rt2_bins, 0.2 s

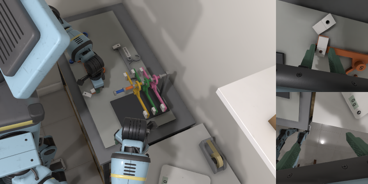R 376 -301 1081, 0 1 -100, 43 -91 -1, 110. L 406 157 816, 0 0 -100, -1 100 0, 31. Base. Camera 188 -583 2072, 28 43 -86, 90 -42 8

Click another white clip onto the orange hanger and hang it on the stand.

0 128 128 128 128 128 128 0 125 128 146 128 128 117 168 128 128 128
